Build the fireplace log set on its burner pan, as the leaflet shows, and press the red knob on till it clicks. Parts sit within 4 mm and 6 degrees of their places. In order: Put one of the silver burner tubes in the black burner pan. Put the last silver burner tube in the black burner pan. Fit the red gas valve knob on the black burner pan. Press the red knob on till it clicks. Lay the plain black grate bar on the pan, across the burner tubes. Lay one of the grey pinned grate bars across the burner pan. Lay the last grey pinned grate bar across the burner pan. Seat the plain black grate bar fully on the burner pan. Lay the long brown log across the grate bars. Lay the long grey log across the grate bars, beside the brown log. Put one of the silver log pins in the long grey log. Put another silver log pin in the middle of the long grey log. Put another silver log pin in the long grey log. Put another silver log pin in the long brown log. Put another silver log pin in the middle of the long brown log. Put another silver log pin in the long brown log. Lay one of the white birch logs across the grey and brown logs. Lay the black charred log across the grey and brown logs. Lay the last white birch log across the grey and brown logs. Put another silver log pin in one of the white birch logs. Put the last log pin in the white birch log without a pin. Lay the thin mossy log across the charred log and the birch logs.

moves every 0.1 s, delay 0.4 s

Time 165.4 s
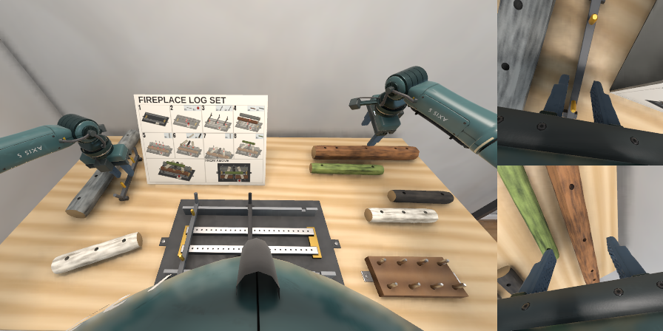C545 R601596380518592535501465594072e609550288 L393621355497599517599500515031e375548275 E502546

L500503500
hold
L501500500500500500468
hold
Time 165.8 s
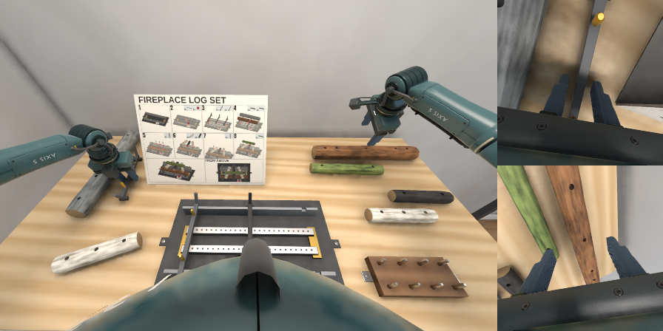C545 R601596380518592535501465594072e609550288 L392628357497599517599500515031e377551278 E502546

hold
hold
hold
hold
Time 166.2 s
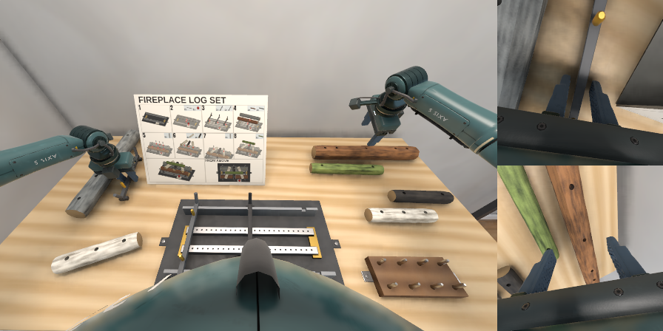C545 R601596380518592535501465594072e609550288 L393629357497599517599500515023e377552278 E502546

hold
hold
L500500500500500500520
hold
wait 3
